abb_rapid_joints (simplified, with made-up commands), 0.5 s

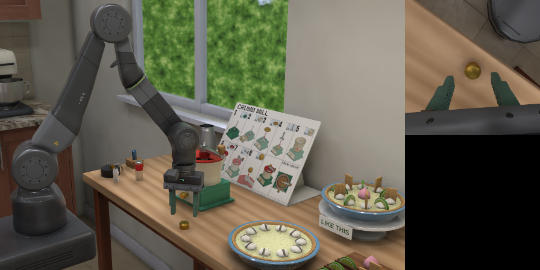R joints 20 38 105 0 38 -59, 418 -196 914, 0 0 -100, -64 77 0, 56. Torso joints 502. Base. Camera -329 -1253 1500, 59 76 -26, 79 -61 0
MoveAbsJ [19.5,37.6,104.9,-0.1,37.7,-59.1], v10, fine, tool0;
g_MoveTo 55.8;
Set_torso [502.2];
Set_base [0.0,0.0,0.0];

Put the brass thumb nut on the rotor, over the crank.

MoveAbsJ [19.5,38.3,105.0,-0.1,36.9,-59.1], v10, fine, tool0;
g_MoveTo 50.9;
Set_base [0.0,0.1,0.0];
